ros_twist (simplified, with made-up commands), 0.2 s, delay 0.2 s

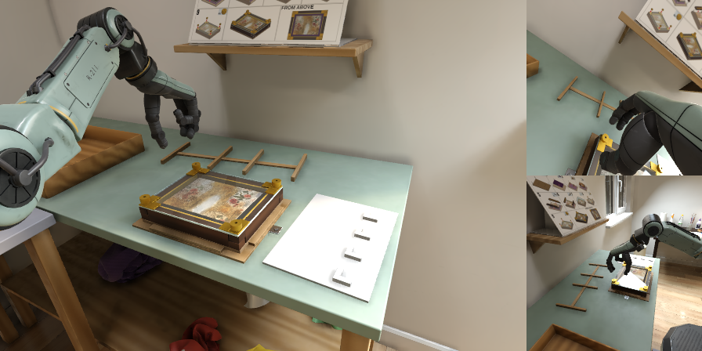R 507 417 153, 1 0 -100, 95 32 1, 54, tips 19 20 148, 31 93 150, 9 93 150, -13 49 80. Base. Camera 242 -281 411, 53 71 -46, 79 -61 -3

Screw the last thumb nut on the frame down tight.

twist: {linear: {x: -0.013, y: 0.004, z: 0.016}, angular: {x: 0.01, y: 0.00, z: 0.06}}
gripper: {position: 0.055}
thumb: {thumb_x: 0.000, thumb_y: 0.000, thumb_z: 0.000}
index: {index_x: 0.000, index_y: 0.000, index_z: 0.000}
middle: {middle_x: 0.000, middle_y: 0.000, middle_z: 0.000}
ring: {ring_x: 0.000, ring_y: 0.000, ring_z: 0.000}
cmd_vel: {linear: {x: 0.000, y: 0.000}, angular: {z: 0.00}}
